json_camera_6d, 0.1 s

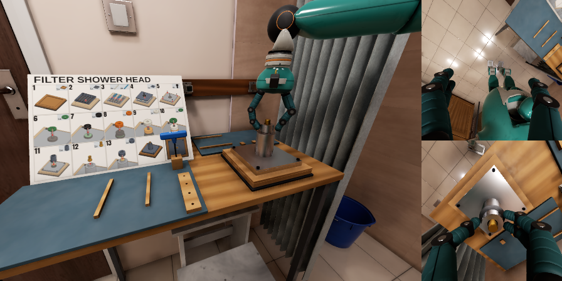R 163 -45 431, -2 93 37, -94 -14 31, 40, tips 0 -29 146, 12 28 147, -12 28 147. L -298 -93 -136, 5 90 42, 59 -37 72, 126, tips 0 75 145, 12 -74 147, -12 -74 147. Base. Head -52 22. Camera 251, 0 -93 -37
{"right": {"position": [0.163, -0.045, 0.431], "rotation": [-0.338, 0.340, -0.878, -0.941, -0.141, 0.308], "gripper": 0.040, "thumb": [0.000, -0.029, 0.146], "index": [0.012, 0.028, 0.147], "middle": [-0.012, 0.028, 0.147]}, "left": {"position": [-0.298, -0.093, -0.136], "rotation": [-0.809, -0.215, 0.547, 0.586, -0.369, 0.722], "gripper": 0.126, "thumb": [0.000, 0.075, 0.145], "index": [0.012, -0.074, 0.147], "middle": [-0.012, -0.074, 0.147]}, "base": [0.000, 0.000, 0.000], "head": [-0.900, 0.383]}

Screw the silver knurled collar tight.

{"right": {"position": [0.163, -0.046, 0.432], "rotation": [0.161, 0.365, -0.917, -0.987, 0.044, -0.155], "gripper": 0.040, "thumb": [0.000, -0.029, 0.146], "index": [0.012, 0.028, 0.147], "middle": [-0.012, 0.028, 0.147]}, "left": {"position": [-0.298, -0.094, -0.136], "rotation": [-0.809, -0.215, 0.547, 0.586, -0.369, 0.722], "gripper": 0.126, "thumb": [0.000, 0.075, 0.145], "index": [0.012, -0.074, 0.147], "middle": [-0.012, -0.074, 0.147]}, "base": [0.000, 0.000, 0.000], "head": [-0.899, 0.383]}
